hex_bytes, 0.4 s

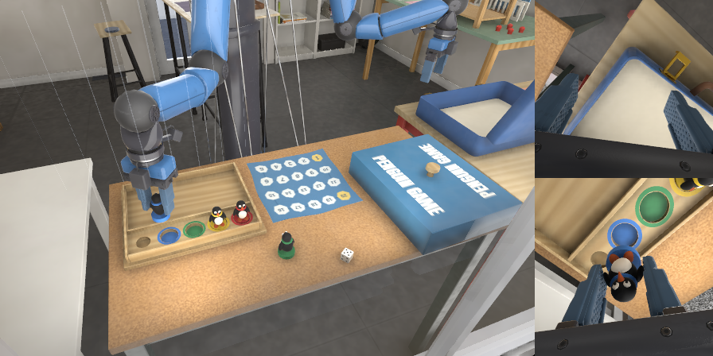R -240 528 546, -2 100 -5, 96 0 -26, 41. L 564 485 1145, 0 100 0, 70 0 71, 94. Base. Camera 655, 0 64 77, 100 0 0

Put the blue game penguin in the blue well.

84982A9C9800800800AA8800800800800800800000800800800
